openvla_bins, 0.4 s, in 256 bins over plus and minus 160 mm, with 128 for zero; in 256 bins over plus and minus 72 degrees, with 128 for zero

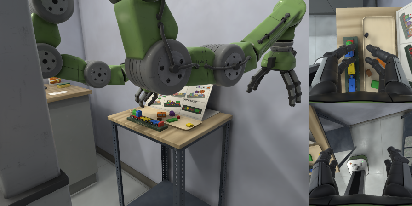R 404 -31 710, 7 90 43, 56 32 -76, 126, tips 18 -74 147, 18 74 147, -18 74 147, -18 -74 147. L -53 -2 1066, -30 74 60, 75 -21 63, 26, tips 18 22 146, 18 -20 146, -18 -21 146, -18 21 146. Base. Camera 389, -4 -96 -28

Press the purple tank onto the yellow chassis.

128 128 128 128 128 128 255 128 128 128 128 128 128 128 128 128 128 128 128 197 119 150 131 143 133 61 128 128 128 128 128 128 128 128 128 128 128 128 128 128 128
